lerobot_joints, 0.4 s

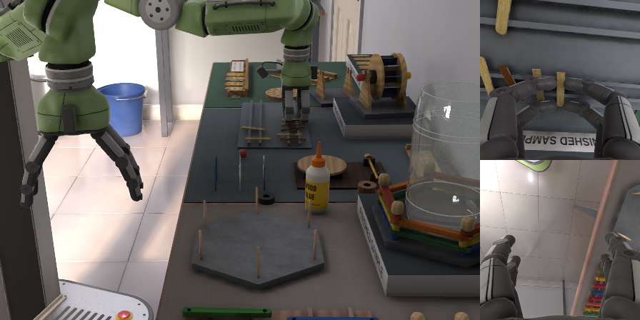R joints 30 -12 84 37 127 139 70, 462 -417 129, 0 0 -100, 89 45 0, 126, tips 18 -74 147, 18 74 147, -18 74 147, -18 -74 147. L joints 10 8 49 38 39 -116 -40, 567 285 11, 0 0 -100, -37 93 0, 8, tips 18 12 131, 18 -13 131, -18 -12 131, -18 13 131. Torso joints 715. Base. Camera 951 -1079 503, -33 86 -39, 93 35 -1
{"right_j1.pos": 30.0, "right_j2.pos": -11.9, "right_j3.pos": 83.7, "right_j4.pos": 36.7, "right_j5.pos": 126.9, "right_j6.pos": 138.7, "right_j7.pos": 70.0, "right_grip.pos": 100, "right_thumb_x.pos": 18.4, "right_thumb_y.pos": -73.8, "right_thumb_z.pos": 146.7, "right_index_x.pos": 18.4, "right_index_y.pos": 73.7, "right_index_z.pos": 146.7, "right_middle_x.pos": -18.4, "right_middle_y.pos": 73.7, "right_middle_z.pos": 146.7, "right_ring_x.pos": -18.4, "right_ring_y.pos": -73.7, "right_ring_z.pos": 146.7, "left_j1.pos": 10.4, "left_j2.pos": 8.5, "left_j3.pos": 48.5, "left_j4.pos": 37.8, "left_j5.pos": 38.8, "left_j6.pos": -116.0, "left_j7.pos": -39.7, "left_grip.pos": 7, "left_thumb_x.pos": 18.1, "left_thumb_y.pos": 11.6, "left_thumb_z.pos": 130.7, "left_index_x.pos": 18.4, "left_index_y.pos": -12.6, "left_index_z.pos": 130.7, "left_middle_x.pos": -18.4, "left_middle_y.pos": -12.1, "left_middle_z.pos": 131.0, "left_ring_x.pos": -18.4, "left_ring_y.pos": 12.5, "left_ring_z.pos": 130.7, "t1.pos": 715.5, "forward.pos": 0.0, "left.pos": 0.0, "turn_left.pos": 0.0}

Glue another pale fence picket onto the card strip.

{"right_j1.pos": 29.9, "right_j2.pos": -11.8, "right_j3.pos": 83.6, "right_j4.pos": 36.7, "right_j5.pos": 126.9, "right_j6.pos": 138.7, "right_j7.pos": 70.0, "right_grip.pos": 100, "right_thumb_x.pos": 18.4, "right_thumb_y.pos": -73.8, "right_thumb_z.pos": 146.7, "right_index_x.pos": 18.4, "right_index_y.pos": 73.6, "right_index_z.pos": 146.7, "right_middle_x.pos": -18.4, "right_middle_y.pos": 73.6, "right_middle_z.pos": 146.7, "right_ring_x.pos": -18.4, "right_ring_y.pos": -73.6, "right_ring_z.pos": 146.7, "left_j1.pos": 10.3, "left_j2.pos": 8.5, "left_j3.pos": 48.4, "left_j4.pos": 37.7, "left_j5.pos": 38.8, "left_j6.pos": -115.9, "left_j7.pos": -39.7, "left_grip.pos": 0, "left_thumb_x.pos": 18.1, "left_thumb_y.pos": 9.2, "left_thumb_z.pos": 129.4, "left_index_x.pos": 18.4, "left_index_y.pos": -7.6, "left_index_z.pos": 128.8, "left_middle_x.pos": -18.4, "left_middle_y.pos": -6.1, "left_middle_z.pos": 129.1, "left_ring_x.pos": -18.4, "left_ring_y.pos": 7.3, "left_ring_z.pos": 128.7, "t1.pos": 715.4, "forward.pos": -0.1, "left.pos": 0.1, "turn_left.pos": 0.0}
